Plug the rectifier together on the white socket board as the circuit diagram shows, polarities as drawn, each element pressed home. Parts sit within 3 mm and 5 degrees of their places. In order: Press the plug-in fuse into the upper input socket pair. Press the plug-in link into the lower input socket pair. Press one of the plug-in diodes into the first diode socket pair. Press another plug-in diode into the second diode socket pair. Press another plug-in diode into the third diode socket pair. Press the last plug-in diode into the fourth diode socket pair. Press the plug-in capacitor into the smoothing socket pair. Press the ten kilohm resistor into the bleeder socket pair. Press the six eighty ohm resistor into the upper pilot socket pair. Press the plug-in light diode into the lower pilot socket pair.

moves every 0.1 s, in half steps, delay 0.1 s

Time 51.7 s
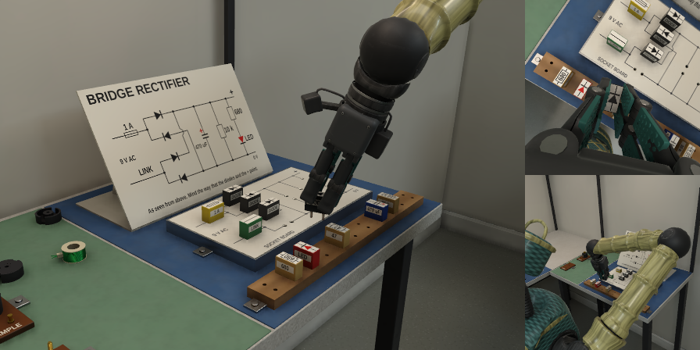C521 R523579441466593513534499594017e624489516

R481500538499428502500
R479500537500428500500
R479502537500428500500
R479504537500430500500
R482508536499432502500
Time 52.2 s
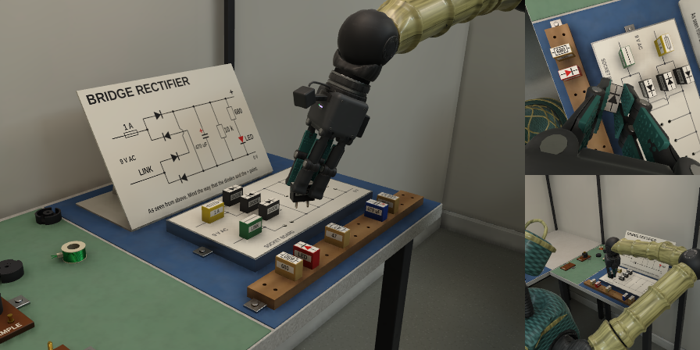C521 R518579452466593489467499594017e631508533

R482520531499438502500
R484530524500448500500
R490534515502466501500
R495532507502484501500
R499526502
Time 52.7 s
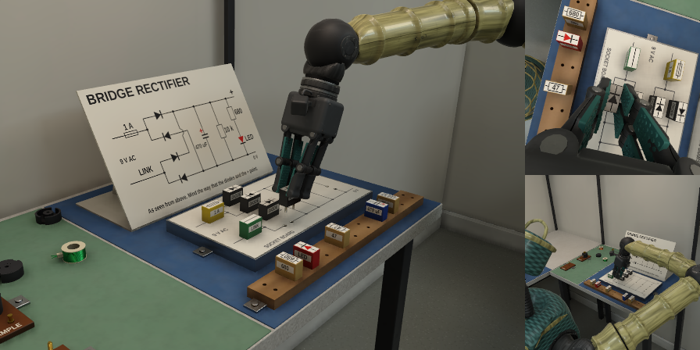C521 R513585460475593473425499566017e630524539

R500518500500498500500
R500508500
hold
hold
hold
